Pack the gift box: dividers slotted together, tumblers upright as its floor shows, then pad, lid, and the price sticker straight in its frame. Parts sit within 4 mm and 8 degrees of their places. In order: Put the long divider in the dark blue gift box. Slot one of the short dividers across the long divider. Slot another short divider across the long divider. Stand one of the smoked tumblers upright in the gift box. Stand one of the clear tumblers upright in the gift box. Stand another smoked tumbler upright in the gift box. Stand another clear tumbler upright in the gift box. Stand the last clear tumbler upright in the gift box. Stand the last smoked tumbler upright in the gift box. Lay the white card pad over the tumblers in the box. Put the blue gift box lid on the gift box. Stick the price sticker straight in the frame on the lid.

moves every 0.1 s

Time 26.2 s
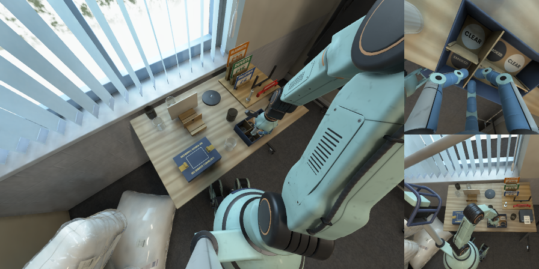C565 R570656328499600502582500557016t500484646i513508646m486508646e558517288

R500481500i500500501m500500501
R500482499i498499499m504499499
R500488499i497499499m505499499
R499494500
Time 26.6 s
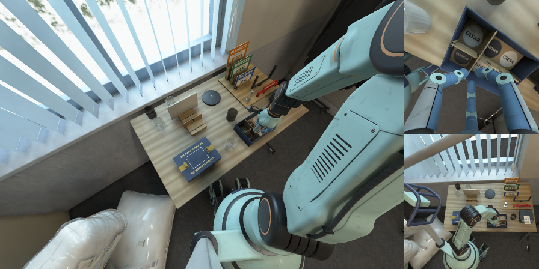C565 R570649328499600502582500557018t500484646i515508647m484509647e557513283

hold
R500499500
hold
hold
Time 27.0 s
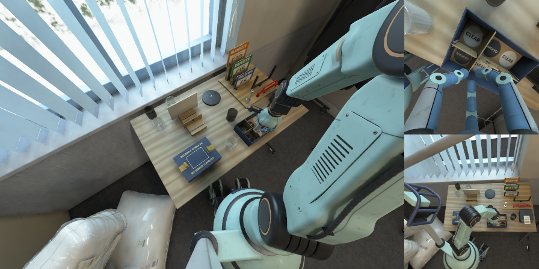C565 R570648328499600502582500557017t500484646i514508647m486508647e556513282

R498488501500498500500t500495500i504503500m496502500
R492477503502495500500
R475480507506486500500
R458490512508476500500
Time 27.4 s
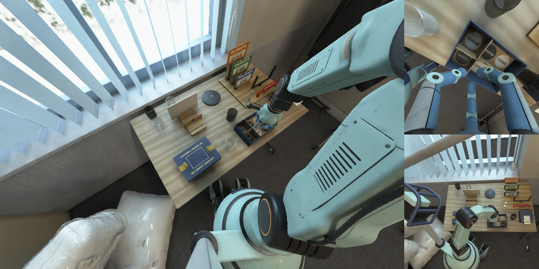C565 R565641330499600506576497565025t500479646i517510647m482510647e553509276

R449495515509471499500
R448497515509470498500
R447498516507469498500
R446499517505469497500
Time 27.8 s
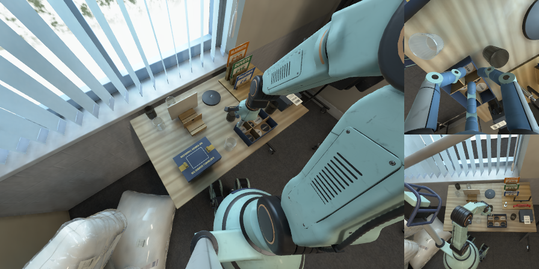C565 R545639336498599516545487588026t500479646i518511647m482510647e548509274

R446500517503470496500
R444501517501469495500
R445501517498469495500
R445502518495469495500
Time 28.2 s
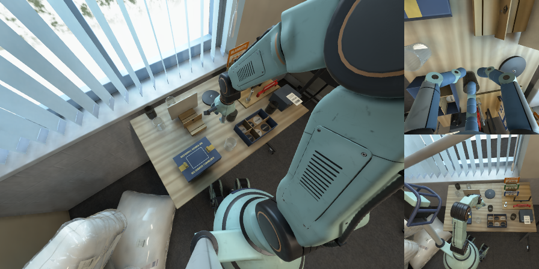C565 R518639344498599517494483598026t500479646i518511647m482510647e540512280

R446503518493470496500
R448504517492471496500
R456509515492474497500
R465514512492479499500
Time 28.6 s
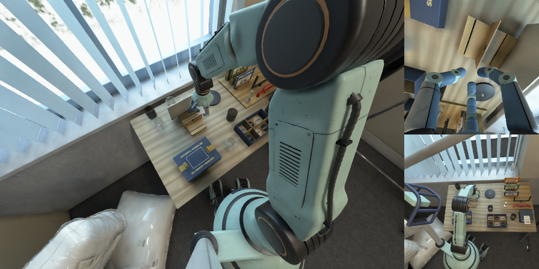C565 R496641351500600504452496588026t500479646i518511647m482510647e528522292

R480515507495489500500
R493512502499496500500
R500506500
hold
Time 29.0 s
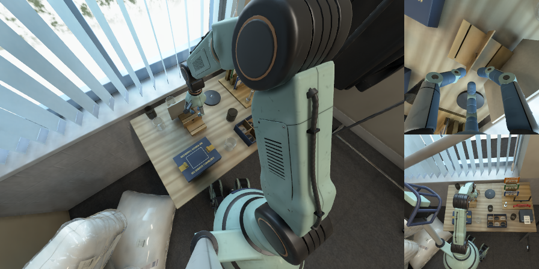C565 R491646353501600500443500582026t500479646i518511647m482510647e524527296

hold
R500500500
hold
hold
R500508500t500505500i496497500m504498500
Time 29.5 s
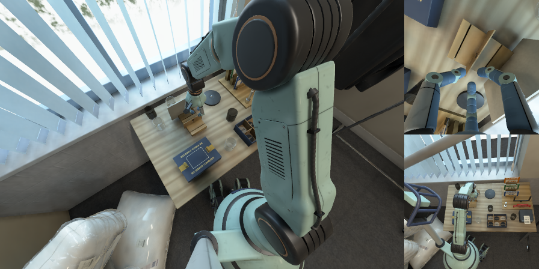C565 R491647353500600500443500582026t500479646i518511647m482510647e524527296

R500516500
R500520499t500505500i496497500m504498500
R500519499500500501500t500505500i495497500m505497500
R500514500t500505500i495498500
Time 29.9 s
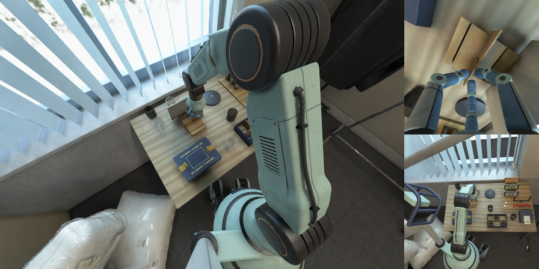C565 R491655352500600500443500582013t500486647i513507647m487508647e523531299

R500509500t500505500i495498500m505497500
Rt500505500i495497500m505497500
Rt500505500i495497500m505497500
Rt500499500i499499500m505497500
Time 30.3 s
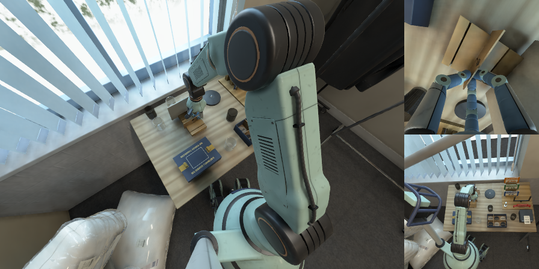C565 R491656353500600500443500582005t500490647i508506648m491506648e522532300

Rt500499499m506496499
Rt500507496i492495495m507495495
Rt500513494i486491491m512492491
Rt500517491i481489487m516490487
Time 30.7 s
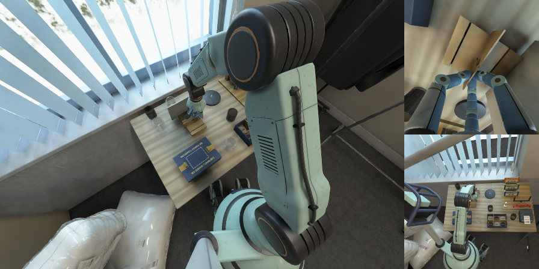C565 R491656352500600500443500582000t500491646i506504646m494504646e522532300

Rt500515492i483489488
R500498500
R500488500
R501476500
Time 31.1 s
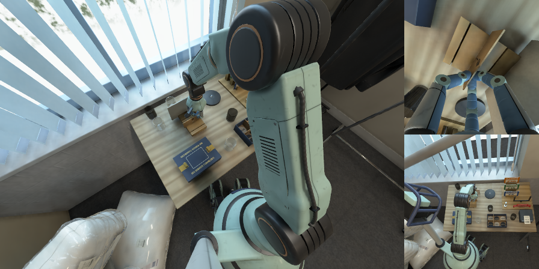C565 R491653352500600500443500582000t500491646i506504646m495504646e523531299

R506467499500503500500
R513462498500507500500
R528467496499514499500
R543475493499521499500
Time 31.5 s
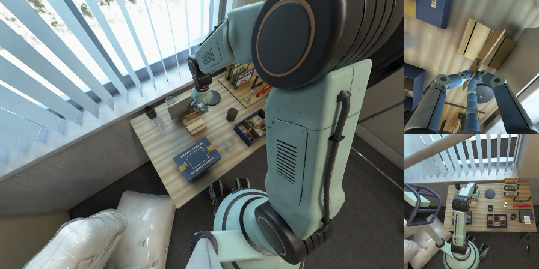C565 R500638351500600500457500590000t500491646i506504646m495504646e529522292

R553486491500526500500
R558494490500529500500
R561498490500530499500
R562499490499530499500
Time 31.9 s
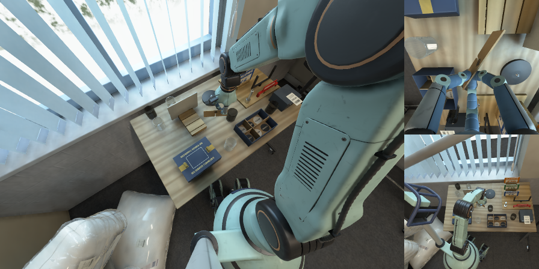C565 R526635347499600500499500600000t500491646i506504646m495504646e540515285

R560501490499530499500
R560502489500530499500
R561503489500530499500
R561504490499531499500
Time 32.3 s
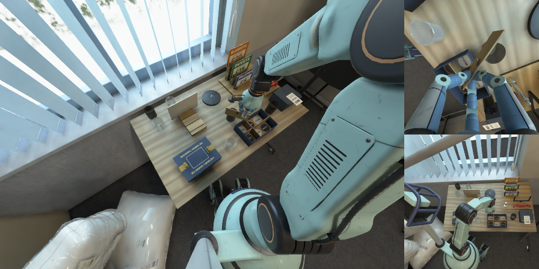C565 R553636342499600500544500590000t500491646i506504646m495504646e549512282

R561505490499531499500
R560506490500530499500
R552506491500526499500
R543507493500521499500
